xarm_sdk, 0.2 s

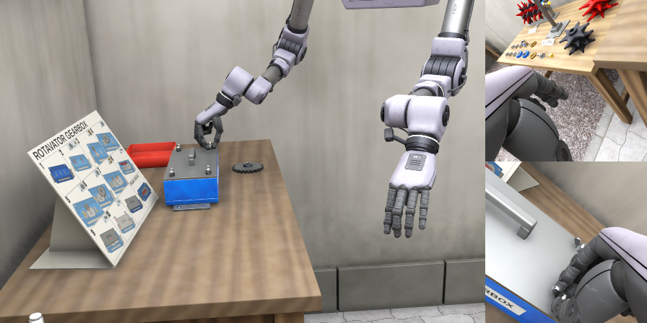R 294 -473 918, -1 0 -100, 59 -80 0, 7, tips 16 33 123, 21 53 125, 5 57 125, -11 40 65, -27 38 59. L 596 242 917, 0 0 -100, -100 0 0, 96, tips 15 12 123, 26 -105 124, 5 -106 125, -16 -106 122, -40 -102 103. Base. Camera 1624 567 1369, -79 -54 -29, -55 83 -5
right.set_servo_cartesian([293.8, -473.2, 918.5, -179.8, 0.3, 36.5])
right.set_gripper_position(59)
right.move_thumb(15.6, 33.2, 123.0)
right.move_index(21.0, 53.1, 125.0)
right.move_middle(5.0, 56.5, 124.7)
right.move_ring(-11.3, 40.2, 65.0)
right.move_little(-27.1, 37.6, 58.6)
left.set_servo_cartesian([596.2, 242.5, 916.6, -179.9, 0.0, -90.0])
left.set_gripper_position(850)
left.move_thumb(15.0, 12.0, 123.1)
left.move_index(25.9, -105.4, 124.4)
left.move_middle(5.0, -106.2, 125.3)
left.move_ring(-16.1, -106.3, 121.7)
left.move_little(-39.7, -102.0, 103.2)
base.move(0.0, 0.0, 0.0)

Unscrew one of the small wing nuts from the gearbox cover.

right.set_servo_cartesian([293.1, -472.1, 918.3, -179.8, 0.3, 37.2])
right.set_gripper_position(0)
right.move_thumb(21.5, 75.7, 97.5)
right.move_index(19.0, 29.7, 111.0)
right.move_middle(5.0, 33.7, 110.3)
right.move_ring(-11.3, 40.2, 62.0)
right.move_little(-27.0, 37.6, 57.2)
left.set_servo_cartesian([595.7, 242.8, 916.5, -179.9, 0.0, -90.0])
base.move(0.0, 0.1, 0.0)
